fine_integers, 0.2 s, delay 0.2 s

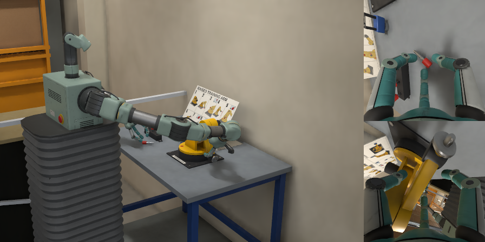R 578 -326 142, 6 80 -59, -100 8 0, 80, tips 0 -48 147, 42 24 147, -42 24 147. L 498 153 50, 44 -37 -82, -87 -40 -29, 36, tips 0 26 146, 22 -13 146, -22 -13 147. Base. Camera -850 -2006 1059, 57 75 -34, 80 -60 1
57831,-32640,14234,-15852,17148,8034,7962,0,-4781,14658,4162,2365,14686,-4153,2355,14681,49835,15295,5034,24147,-16889,9309,3574,0,2616,14620,2229,-1304,14634,-2207,-1301,14653,0,0,0

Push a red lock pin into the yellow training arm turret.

57826,-32649,14249,-15849,17143,8036,7973,0,-4761,14665,4112,2411,14698,-4191,2365,14684,50649,15612,4415,24234,-16830,9238,3525,0,2626,14619,2266,-1341,14640,-2135,-1222,14589,-1,2,0
